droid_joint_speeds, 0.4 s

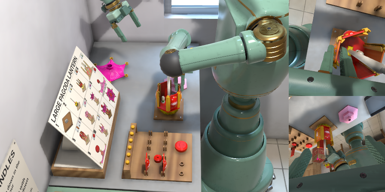R joints 96 30 -99 67 -96 118 30, 481 -170 296, -45 28 -85, -55 -84 2, 110. L joints 83 1 -113 105 115 -114 45, 297 35 130, 4 38 -93, 98 -17 -2, 14. Torso joints 421. Base. Camera 475 1182 1220, -2 -72 -70, -100 7 -5

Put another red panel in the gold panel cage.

[0.00, 0.00, 0.00, 0.00, 0.00, 0.00, 0.00, 0.00, 0.05, 0.00, 0.01, 0.03, 0.05, -0.01, 0.01, 0.85, 0.000, 0.000, 0.000, 0.000]
